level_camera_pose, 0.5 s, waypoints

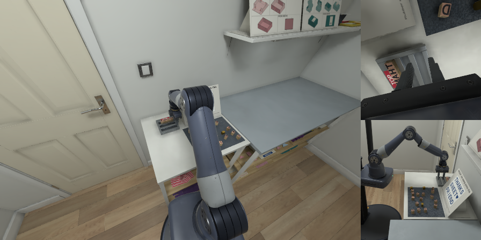R -33 625 615, -1 100 1, 39 2 -92, 34. Base. Camera 702, 0 70 71, 100 0 0
R492656404499600501539502408034 B500500500

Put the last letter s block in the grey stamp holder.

R541657389500600501543501410034
